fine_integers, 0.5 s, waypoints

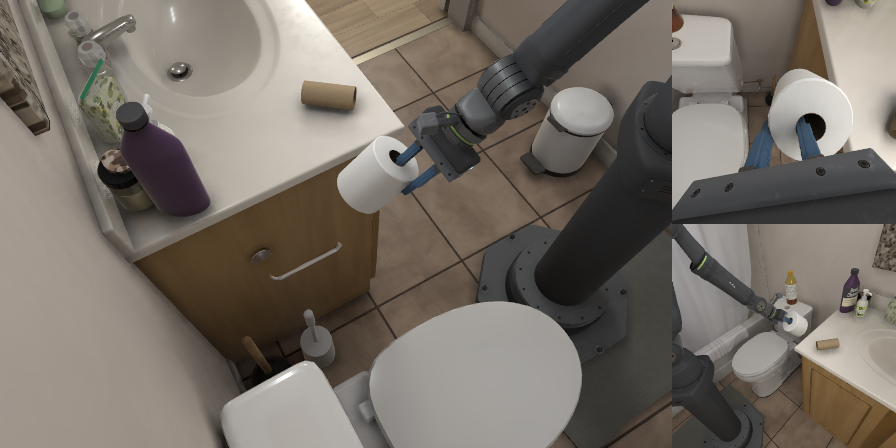R 488 261 887, 56 33 -76, 75 -59 30, 32. Camera 430 740 1612, 17 -44 -88, -96 -28 -4
48830,26112,88741,-25605,-14091,-10892,3178

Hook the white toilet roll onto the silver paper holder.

47632,24155,68475,-21332,-9937,-14398,2305
